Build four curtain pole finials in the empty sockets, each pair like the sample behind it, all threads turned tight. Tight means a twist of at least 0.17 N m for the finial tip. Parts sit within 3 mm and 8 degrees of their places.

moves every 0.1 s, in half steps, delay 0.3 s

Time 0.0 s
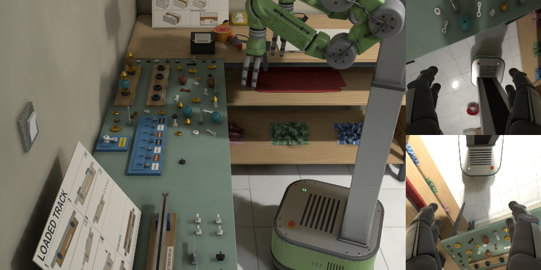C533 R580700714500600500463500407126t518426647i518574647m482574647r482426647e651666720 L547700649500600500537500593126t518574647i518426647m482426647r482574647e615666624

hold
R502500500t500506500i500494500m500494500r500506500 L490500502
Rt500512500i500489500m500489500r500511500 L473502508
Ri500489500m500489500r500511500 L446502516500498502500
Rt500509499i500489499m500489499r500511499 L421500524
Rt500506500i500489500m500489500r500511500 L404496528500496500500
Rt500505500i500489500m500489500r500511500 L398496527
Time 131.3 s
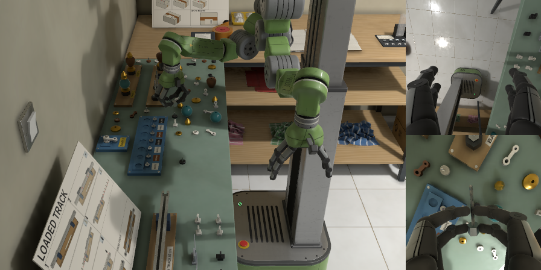C533 R470736661495599509584499553004t518488628i518508628m482516630r482483631e540689692 L566701511500600500400500493126t518574647i518426647m482426647r482574647e560664583

R506498464508466508500
R510496448514454514500
R519496446520458520500
R524494448524466526500
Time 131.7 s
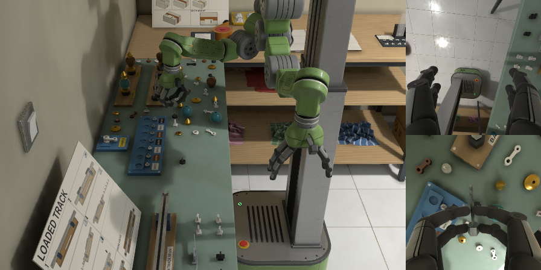C533 R471736658492599511578500562004t518488628i518508628m482516630r482483631e540689691 L566701511500600500400500493126t518574647i518426647m482426647r482574647e560664583

R528494452522472530500
R526494452520474530500
R526496454518474530500
R528498454518472530500
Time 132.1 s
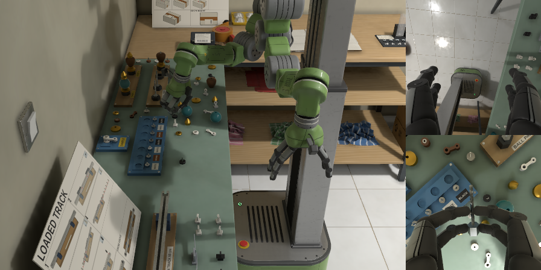C533 R474735647471593522559500581004t518488628i518508628m482516630r482483631e545690688 L566701511500600500400500493126t518574647i518426647m482426647r482574647e560664583

R528498454516472532500
R528498454514472534500
R530496452512472534500
R530498454510472534500
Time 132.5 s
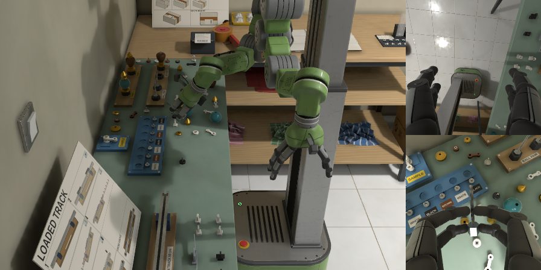C533 R479734637447581525542500591004t518488628i518508628m482516630r482483631e550691688 L566701511500600500400500493126t518574647i518426647m482426647r482574647e560664583

R530498454510474534500
R530500454508474536500
R532498454506474536500
R536502456504476536500
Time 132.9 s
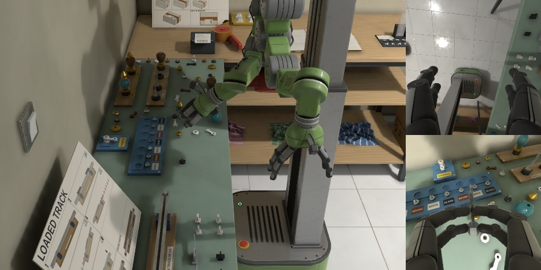C533 R484733628427565520526500597004t518488628i518508628m482516630r482483631e553693689 L566701511500600500400500493126t518574647i518426647m482426647r482574647e560664583

R542506456504482538500
R546510456502486540500
R550512454502488540500
R546522458500488536500
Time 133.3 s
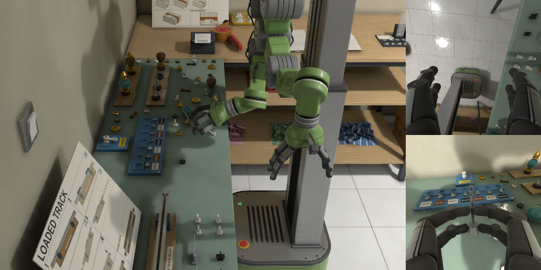C533 R490733618410542508509500600004t518488628i518508628m482516630r482483631e556694689 L566701511500600500400500493126t518574647i518426647m482426647r482574647e560664583

R540540466500490528500
R526550480500494520500
R514544492
R504534498
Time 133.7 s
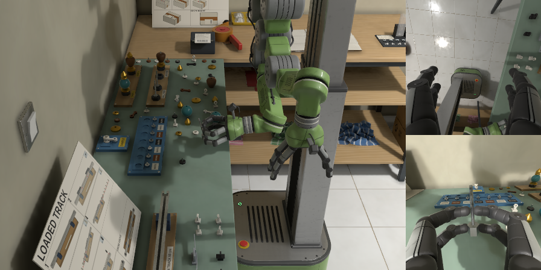C533 R501737607401514500500500600004t518488628i518508628m482516630r482483631e559694677 L566701511500600500400500493126t518574647i518426647m482426647r482574647e560664583

R500522502
R500512502500500500500
hold
hold
